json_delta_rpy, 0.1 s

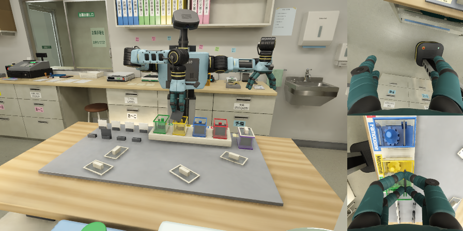R 545 -34 1012, 0 0 -100, 98 -18 0, 0, tips 18 -8 129, 19 4 129, -19 8 131, -19 -7 131. L 301 421 1065, 0 0 -100, 0 -100 0, 112, tips 19 66 131, 19 -66 131, -19 -66 131, -19 66 131. Base. Camera 1382 -48 1281, -94 -1 -34, -1 100 0

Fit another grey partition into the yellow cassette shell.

{"right": {"position": {"x": -0.9, "y": -0.8, "z": -3.2}}}
